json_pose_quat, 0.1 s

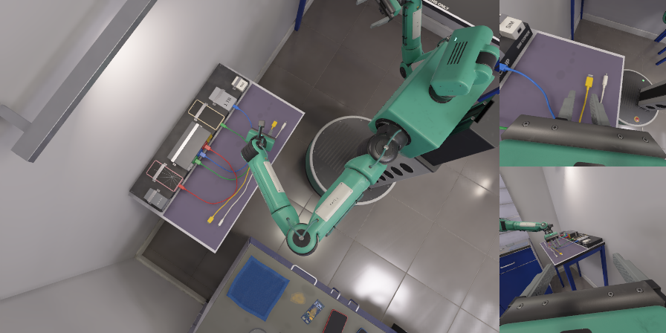R 440 -225 1055, 40 92 -7, 92 -40 -2, 110. L 445 386 910, 19 -64 -74, -96 -27 -1, 28. Base. Camera 243 712 2238, 11 -12 -99, -75 -66 -1
{"right": {"position": [0.440, -0.225, 1.055], "rotation": [0.379, -0.615, -0.396, -0.566], "gripper": 0.110}, "left": {"position": [0.445, 0.386, 0.910], "rotation": [0.213, 0.744, -0.564, 0.287], "gripper": 0.028}, "base": [0.000, 0.000, 0.000]}

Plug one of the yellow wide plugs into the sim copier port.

{"right": {"rotation": [0.380, -0.615, -0.396, -0.566]}, "left": {"position": [0.440, 0.372, 0.901], "rotation": [0.224, 0.724, -0.592, 0.274]}, "base": [0.000, 0.000, -0.001]}
